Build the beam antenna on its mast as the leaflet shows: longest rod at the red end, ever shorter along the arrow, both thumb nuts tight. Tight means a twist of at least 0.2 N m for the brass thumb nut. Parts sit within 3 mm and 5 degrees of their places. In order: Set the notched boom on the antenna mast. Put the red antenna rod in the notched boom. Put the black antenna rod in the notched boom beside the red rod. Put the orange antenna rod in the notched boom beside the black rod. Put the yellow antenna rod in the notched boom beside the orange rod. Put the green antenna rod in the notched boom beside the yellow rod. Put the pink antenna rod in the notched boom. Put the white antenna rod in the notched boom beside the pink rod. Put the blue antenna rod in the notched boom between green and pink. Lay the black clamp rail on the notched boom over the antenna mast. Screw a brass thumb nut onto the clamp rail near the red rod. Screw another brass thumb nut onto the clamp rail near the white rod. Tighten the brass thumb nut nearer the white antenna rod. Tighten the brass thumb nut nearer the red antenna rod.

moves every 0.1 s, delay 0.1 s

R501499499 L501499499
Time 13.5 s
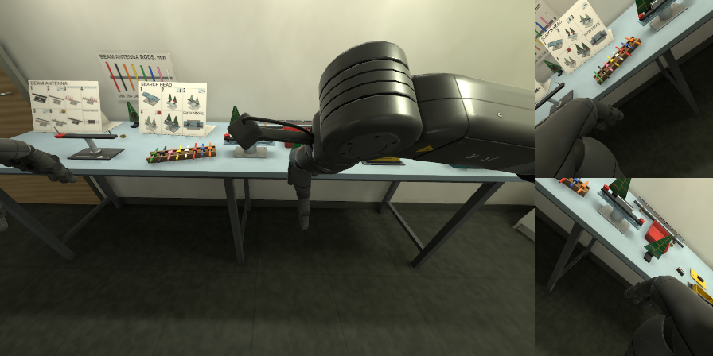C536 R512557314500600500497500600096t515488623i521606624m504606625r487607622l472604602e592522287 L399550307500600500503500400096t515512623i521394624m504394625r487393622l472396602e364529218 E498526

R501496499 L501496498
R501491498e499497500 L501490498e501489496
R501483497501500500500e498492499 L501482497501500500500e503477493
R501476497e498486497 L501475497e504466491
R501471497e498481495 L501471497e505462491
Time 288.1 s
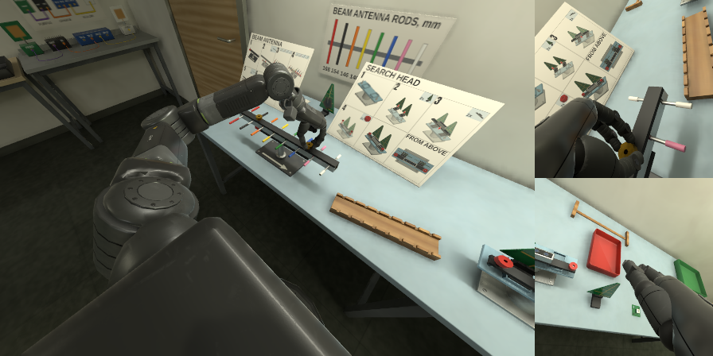C552 R633553198499599490593505537029t556604575i527643597m504653602r482644597l460623585e589544130 L529596362500600500400500495014t525466623i524437625m502437625r490457556l478458551e431569347 E545550

Lt498503500i500497500m499496500
L500498501t494513501i500490500m500489500r500502504l501502502
L500490501t491518501i499488500m503487500r500501504l500502505
L500481501i499491500m503493500r500502507l500501504
L497475501500497500500t496505500m504498500l500501502
L494477501500495500500r500500503l500500502
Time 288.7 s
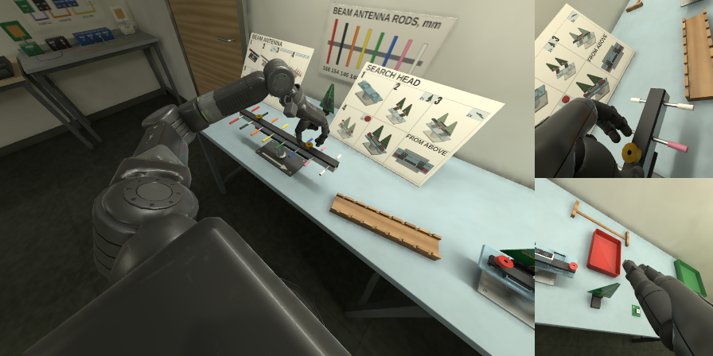C552 R633553198499599490593505537029t556604575i527643597m504653602r482644597l460623585e589544130 L529593362500600500400500495043t517482624i523425625m504424625r490459561l478460555e432568348 E545550

L489484502500491500500r500500502
L485492504500489500500r500500502
L480498505499485500500r500500502l501500502
L476500506499482500500
L474500506500480501500r500500501
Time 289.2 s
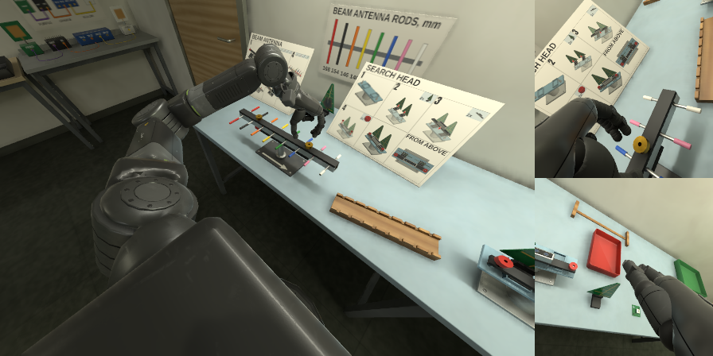C552 R633553198499599490593505537029t556604575i527643597m504653602r482644597l460623585e589544130 L523587364500600500402500480043t515482624i523424625m506424625r490460565l478460557e427564347 E545550

L473499506500479501500l500500501
L472499506500478500500
L472499506500478500500
L472500506500478500500
L472500506500478501500
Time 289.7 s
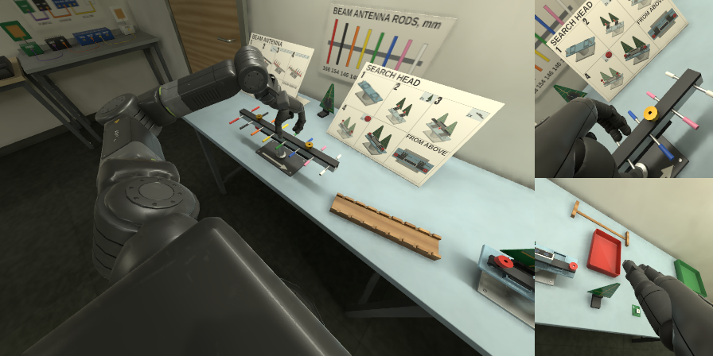C552 R633553198499599490593505537029t556604575i527643597m504653602r482644597l460623585e589544130 L510587366500600500415500448043t515482624i523424625m506424625r490460566l478460559e414557341 E545550

L473500507500478501500
L474500508499478501500
L477500511499478500500
L479500514500478500500
L484500518500479500500
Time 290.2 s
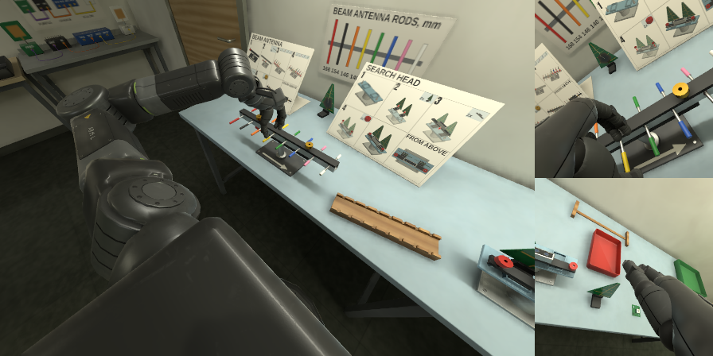C552 R633553198499599490593505537029t556604575i527643597m504653602r482644597l460623585e589544130 L498587370500600499439499421043t515482624i523424625m506424625r490460566l478460559e406550335 E545550

L487500521500479501500
L491500525500478501500
L493500528500478501500
L495500529500478500500
L496500529500478501500
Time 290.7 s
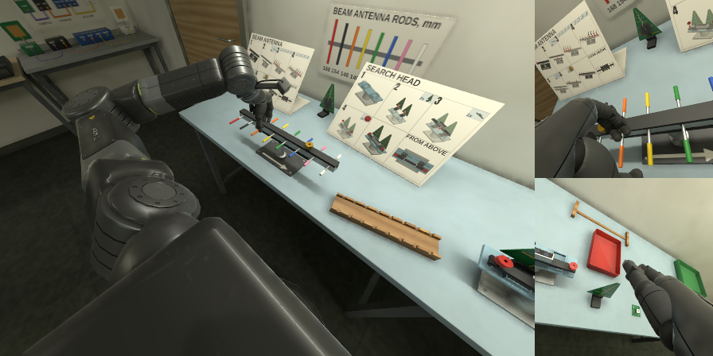C552 R633553198499599490593505537029t556604575i527643597m504653602r482644597l460623585e589544130 L491587380500600499470499405043t515482624i523424625m506424625r490460566l478460559e409552337 E545550

L496500529501478501500
L496500529501478501500
L495500529501478501500
L495500528500479500500
L495500525500481500500
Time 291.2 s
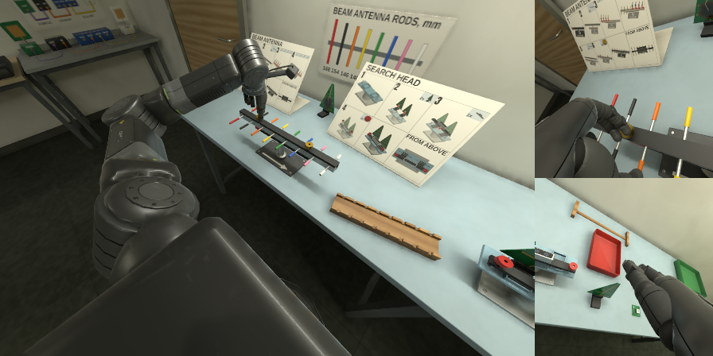C552 R633553198499599490593505537029t556604575i527643597m504653602r482644597l460623585e589544130 L489587393500600499506499400043t515482624i523424625m506424625r490460566l478460559e419560343 E545550

L496500522500483500500
L497501520501485501500
L497504517501487501500
L498513512500491501500
L499521508500494500500
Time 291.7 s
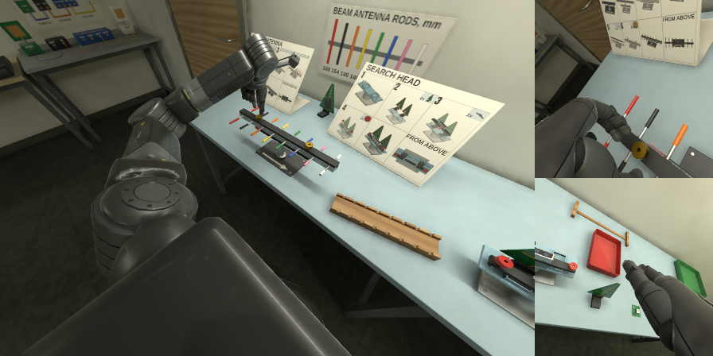C552 R633553198499599490593505537029t556604575i527643597m504653602r482644597l460623585e589544130 L487587403500600499533499405043t515482624i523424625m506424625r490460566l478460559e428564347 E545550

L499524504
L499520502
L500511500
L500504500
hold
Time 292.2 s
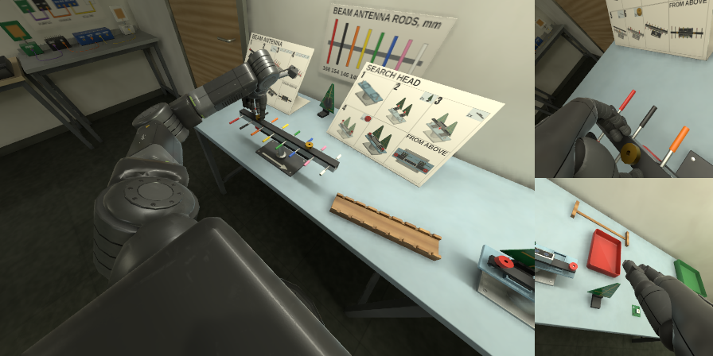C552 R633553198499599490593505537029t556604575i527643597m504653602r482644597l460623585e589544130 L487596405500600499538499407043t515482624i523424625m506424625r490460566l478460559e428566346 E545550

hold
hold
L500499499
hold
L500499499
hold
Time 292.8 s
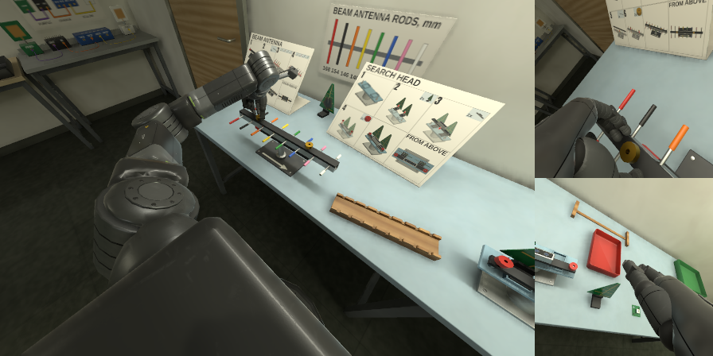C552 R633553198499599490593505537029t556604575i527643597m504653602r482644597l460623585e589544130 L486596405500600499537499407043t515482624i523424625m506424625r490460566l478460559e428566346 E545550

hold
Lt500496500i500504500m500504500
hold
Lt500496500i500504500m500504500
Lt499497500i500504500m500504500
Lt499497500i500504500m500504500
Lt500497500i500504500m500504500
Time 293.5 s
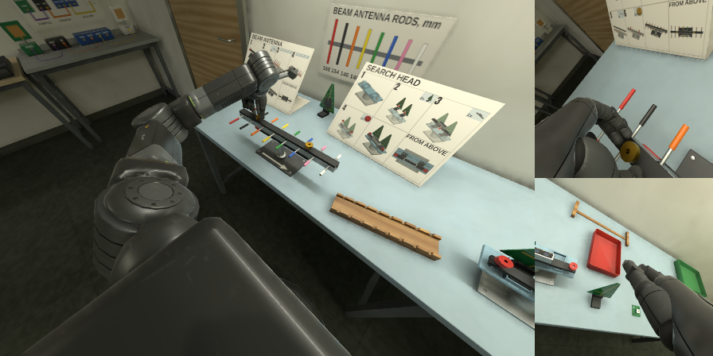C552 R633553198499599490593505537029t556604575i527643597m504653602r482644597l460623585e589544130 L486596405500600499537499407033t515478624i523429625m506429625r490460566l478460559e428566346 E545550

Lt500497500i500504500m500504500
Lt500497500i500504500m500504500
Lt500497500i500504500m500504500
Lt500496500i500504500m500504500
Lt500496500i500502500m500504500
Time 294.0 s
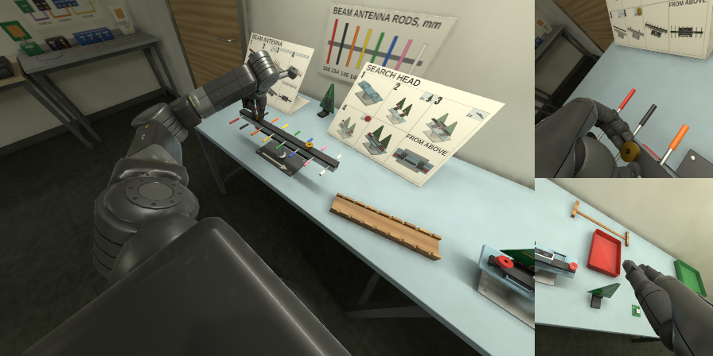C552 R633553198499599490593505537029t556604575i527643597m504653602r482644597l460623585e589544130 L486596405500600499538499407023t515473624i523435625m506436625r490460566l478460559e428566346 E545550

Lt500501500i500501500m501500500
Lt501485496i499508498m500507497r500500498l500500499
Lt503470488i498515494m499514493r500500497l500500498
Lt505460480i497521491m499519490l501500497
Lt505461481r500500497
L501499500500504500500t507461481i497521491m499520490r500500497l501499498
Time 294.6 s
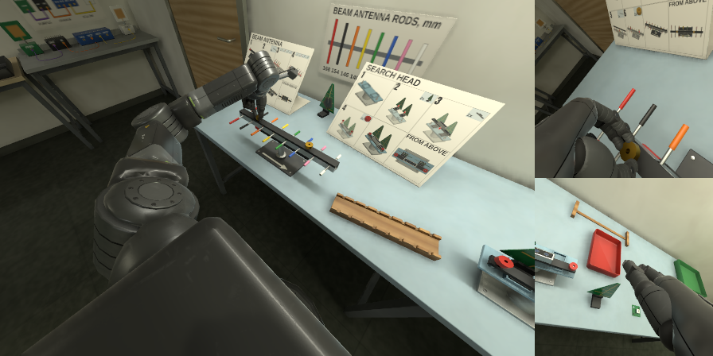C552 R633553198499599490593505537029t556604575i527643597m504653602r482644597l460623585e589544130 L486596405499600499538499407015t513469623i524438625m507439624r490460563l479460557e428566346 E545550

L502498500500511500500r500500497l500500498
L503498500500517500500r500500497l500500498
L503498500500519499500
L503499499500519499500t512463481m494520489r500499497l500499498
L503499499500520499500
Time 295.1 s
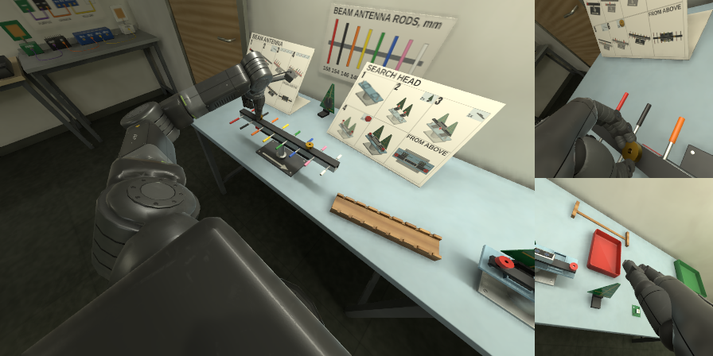C552 R633553198499599490593505537029t556604575i527643597m504653602r482644597l460623585e589544130 L486596405499600499518500402014t510468623i526439625m511439625r490460559l479460554e423564344 E545550

L503499499500520500500t513465483i494518492m495519490l500499498
L503498500500520499500t513464482i494520492r500499498
L503499500500520499500t512462481i495522491m500516492l500499499
L504499500500520499500t510463480i497525489m502505498r499499499
L504499501500520500500t507463480i498527488m502502499r499498499
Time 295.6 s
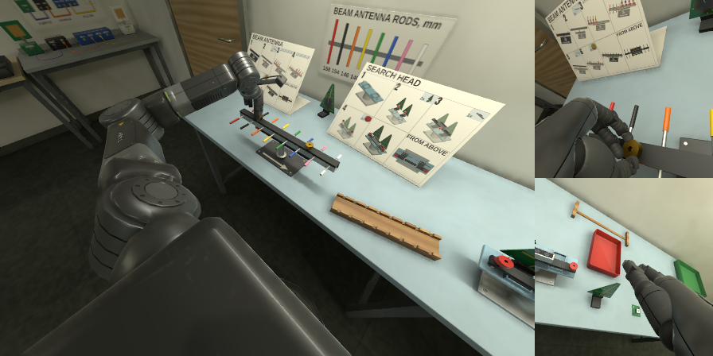C552 R633553198499599490593505537029t556604575i527643597m504653602r482644597l460623585e590544130 L486596405499600500487500401010t518467623i522435626m504449620r490458556l478458551e416560341 E545550

L506500500499520499500
L506499500499519499500t502463481i498528488m500500501r500499500
L506499500499519499500
L506499500500520499500t499464481i502529488m501498503
L506499499500520499500
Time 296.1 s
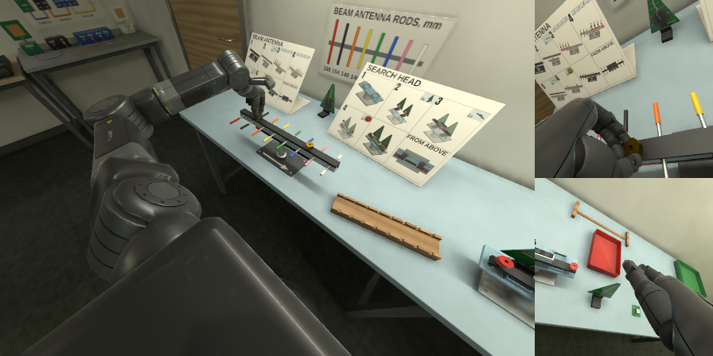C552 R633553198499599490593505537029t556604575i527643597m504653602r482644597l460623585e590544130 L486596405499600499458499409008t522467623i518435625m505452619r490457556l478458551e412557339 E545550

L506499499500520499500
L507500498499520499500
L507501498499520499500t502465482m500501500
L506503497499520499500t504469484i495528490m499512493
L506503497499521499500
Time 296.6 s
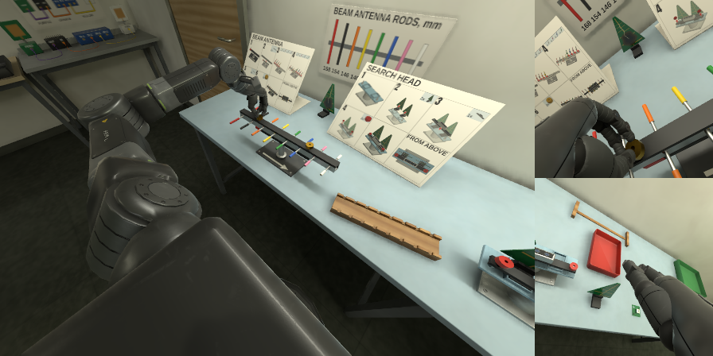C552 R633553198499599490593505537029t556604575i527643597m504653602r482644597l460623585e590544130 L486595406499600500432499426002t517459621i525435626m506449622r490457556l478458551e411556338 E545550

L506503496499521500500
L507504495499518500500
L506504494499514500500
L505504494499510500500
L505505494499509500500e501499501
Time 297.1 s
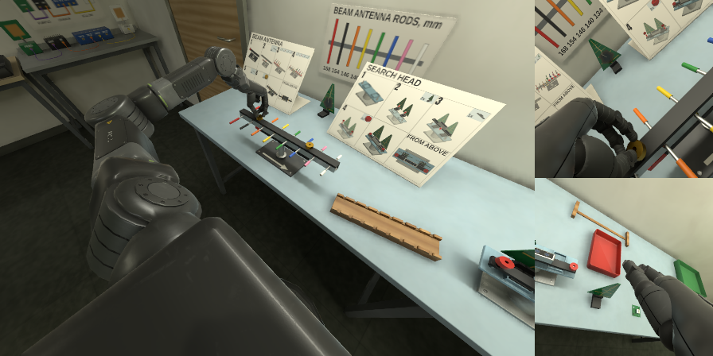C552 R633553198499599489593505537029t556604575i527643597m504653602r482644597l460623585e590543129 L486595406500600501416500446001t518460622i528437627m507452622r490457556l478458551e412557339 E545550

L505505494499508500500t504465481i491527489m499509495
L503505496499508500500t506464480i491527489m499508496
L503506498499510501500
L503506499499514501500
L502507501499517501500
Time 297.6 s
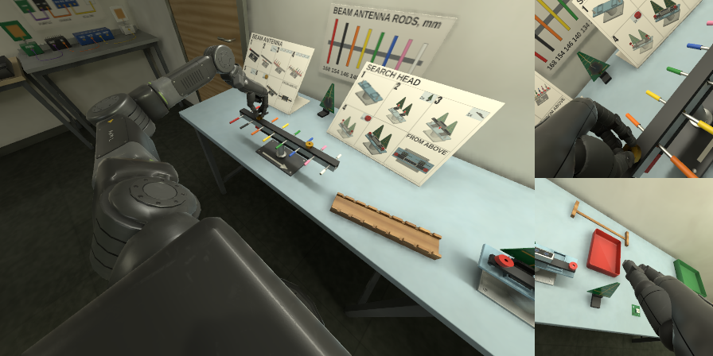C552 R633552198499599490593505537029t556604575i527643597m504653602r482644597l460623585e590544130 L486594405500600500409500458000t514460623i524442626m505456620r490457556l478458551e413557340 E545550

L502507501499519501500
L502507501500520501500
L502507501500520501500
L502507501500520501500
L502507501499520501500t505463478i497526488m500506496
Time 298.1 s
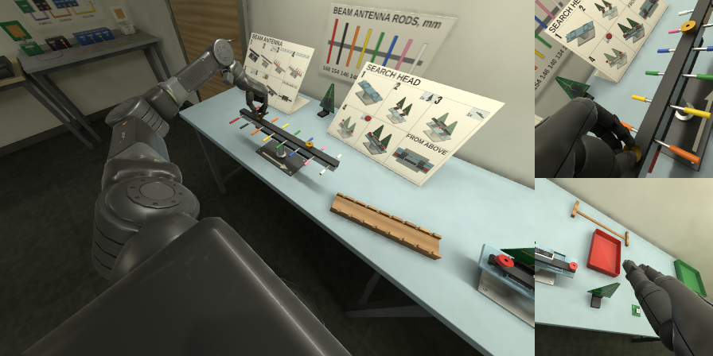C552 R633553198499599490593505537029t556604575i527643597m504653602r482644597l460623585e590544130 L486594405501600500401501487000t517461623i522441627m505459618r490457556l478458551e419560343 E545550

L502507500499520501500
L502508500499520502500
L502508499500518502500m499500500
L502508499500514502500
L502508498499510501500
